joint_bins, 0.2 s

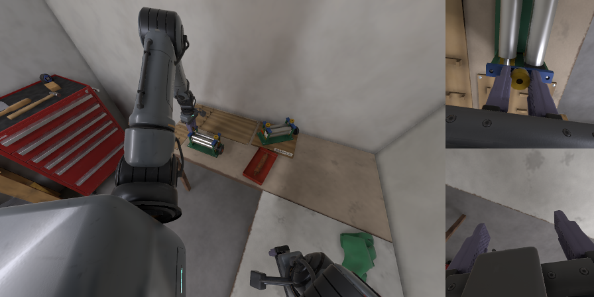R joints 135 -1 -119 122 -43 24 -149, 320 24 243, 0 0 -100, 0 -100 0, 94. L joints -15 125 -80 96 8 28 -117, 83 738 123, 0 0 -100, -59 -81 0, 27. Torso joints 645. Base. Head 82 52. Camera 171 74 756, 9 61 -79, 99 -14 0

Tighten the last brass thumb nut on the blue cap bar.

128 128 128 128 128 128 128 255 108 130 132 127 145 127 60 1 128 128 128 128 128 128
